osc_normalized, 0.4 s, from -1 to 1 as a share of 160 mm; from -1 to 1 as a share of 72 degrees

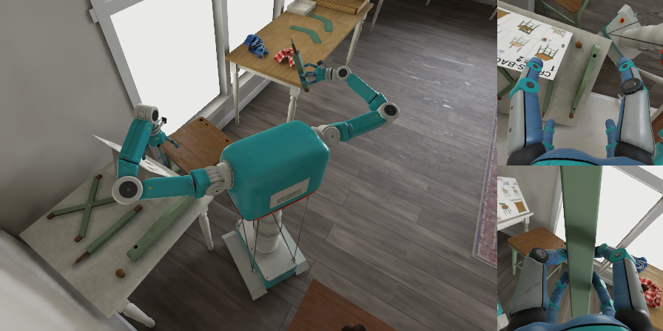R 414 -414 444, 75 60 -26, 50 -79 -37, 41, tips 0 -27 122, 28 0 122, 0 28 123, -28 0 122. L 270 419 397, 0 0 -100, 1 -100 0, 126, tips 0 73 123, 73 0 123, 0 -73 123, -73 0 123. Base. Camera -602 460 1302, 55 -30 -78, -47 -88 1

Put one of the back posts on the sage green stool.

[0.201, 0.165, -0.181, 0.123, -0.040, -0.013, 0.58, 0.000, 0.000, 0.000, 0.000, 0.000, 0.000, 0.000, 0.000, 0.000, 0.000, 0.000, 0.000, 0.072, 0.055, -0.110, -0.106, -0.011, 0.179, -0.58, 0.000, -0.077, 0.002, -0.100, 0.000, 0.003, 0.000, 0.100, 0.003, 0.100, 0.000, 0.003, -0.003, 0.001, -0.004]
